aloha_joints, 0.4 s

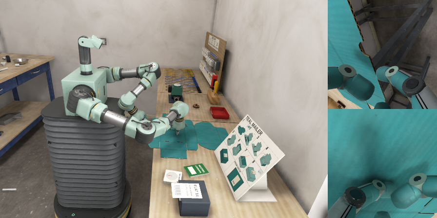R joints 73 21 -70 80 -125 97 116, 567 -24 4, 1 39 -92, 1 92 39, 17, tips 0 11 139, 17 10 109, -17 9 109. L joints 104 -4 -120 134 -152 112 -56, 376 33 11, 56 20 -81, -76 -27 -59, 9, tips 0 0 147, 16 -9 108, -16 -9 108. Torso joints 255. Base. Camera 422 -1215 721, 4 91 -42, 100 -2 6
[1.820, -0.071, -2.098, 2.345, -2.651, 1.959, -0.972, 0.06, 0.000, 0.000, 0.147, 0.016, -0.009, 0.108, -0.016, -0.009, 0.108, 1.271, 0.370, -1.230, 1.398, -2.183, 1.686, 2.025, 0.12, 0.000, 0.011, 0.139, 0.017, 0.010, 0.109, -0.017, 0.009, 0.109, 0.255, 0.000, 0.000, 0.000]

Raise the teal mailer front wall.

[1.840, -0.040, -2.080, 2.372, -2.652, 1.962, -1.008, 0.06, 0.000, 0.000, 0.147, 0.016, -0.009, 0.108, -0.016, -0.010, 0.108, 1.425, 0.277, -1.364, 1.240, -2.140, 1.769, 1.657, 0.13, 0.000, -0.016, 0.154, 0.017, 0.010, 0.109, -0.016, 0.009, 0.109, 0.254, 0.000, 0.000, 0.001]
